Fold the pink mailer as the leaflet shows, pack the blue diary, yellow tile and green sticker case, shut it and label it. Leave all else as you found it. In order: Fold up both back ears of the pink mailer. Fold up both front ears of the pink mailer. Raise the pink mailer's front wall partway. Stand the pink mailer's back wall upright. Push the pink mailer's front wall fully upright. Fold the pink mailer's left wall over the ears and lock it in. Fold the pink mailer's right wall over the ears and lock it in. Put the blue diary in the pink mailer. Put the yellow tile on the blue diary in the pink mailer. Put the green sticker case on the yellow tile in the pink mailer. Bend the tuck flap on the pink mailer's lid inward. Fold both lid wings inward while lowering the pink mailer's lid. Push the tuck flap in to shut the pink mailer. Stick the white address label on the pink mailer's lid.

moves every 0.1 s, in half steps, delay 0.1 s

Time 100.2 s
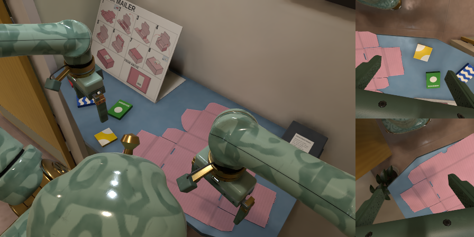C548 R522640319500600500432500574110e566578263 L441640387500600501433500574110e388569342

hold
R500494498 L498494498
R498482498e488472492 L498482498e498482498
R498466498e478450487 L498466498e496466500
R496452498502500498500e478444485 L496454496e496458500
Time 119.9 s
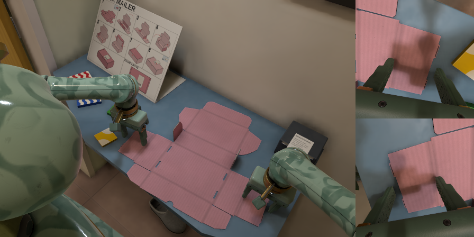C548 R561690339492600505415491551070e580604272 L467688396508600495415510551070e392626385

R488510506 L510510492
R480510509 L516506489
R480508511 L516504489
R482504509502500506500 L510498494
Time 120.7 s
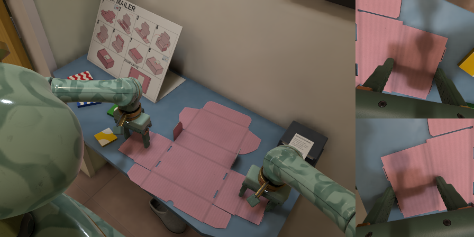C548 R559689340494600503415493551072e579605275 L469687396507600496415508552071e394627385

R484458507506500508500 L514460488496500494500
R478456511506500508500 L521458485494500492500
R471460515506500510500 L527458481492500490500
R471468515506500510500 L527466481494500490500
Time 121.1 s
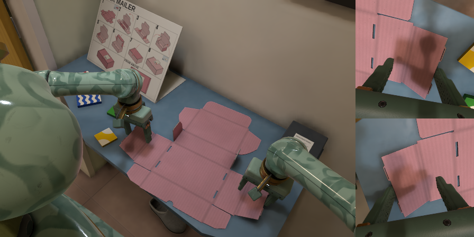C548 R556679342489599506415487551072e579600273 L472677393511599493415513551070e394622386

R492494504502500504500 L506494494498500496500
R514522490498500498500 L484524509502502504500
R523538485498500494500 L475540515502500506500
R523538485498500494500 L476538513502500506500
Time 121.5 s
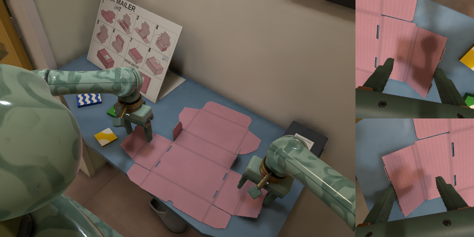C548 R557681341490599506415488551070e579601273 L471679394510599494415512552070e394622386

R520514487 L480514509
R508488486e504486488 L484488501502500500500
R475476471500500500500 L485476465
R441478456 L488476428
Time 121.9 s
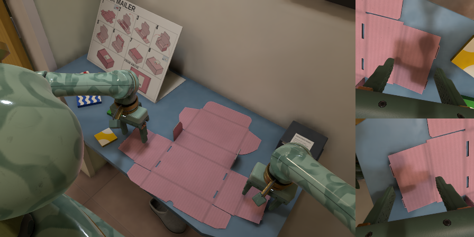C548 R559683338492600505415490551070e580602271 L467681395508600495415510552070e391623385

R423484455 L495484412
R417492461 L505492408
R413504475498500502500 L519502413
R416512489 L527510419e542520499
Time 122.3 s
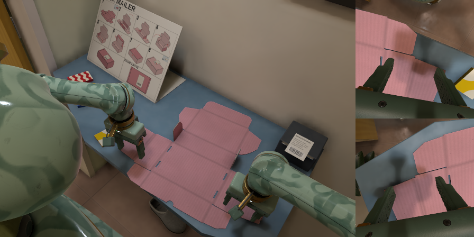C548 R542680329493600506415491551070e581598268 L467678376509600496415509552070e390622385

R448510496 L518510451e528518497
R482502497
L500498498
L500498500
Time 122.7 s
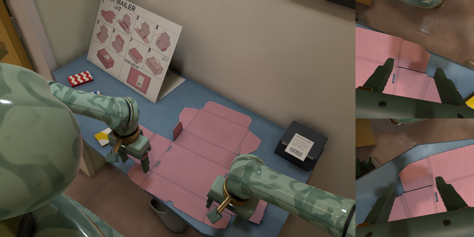C548 R533682329492600505415491551070e579599274 L470680367508600495415509552070e395625385

hold
hold
R496528504 L504528498
R492554506 L506554498
R494548506 L504550498
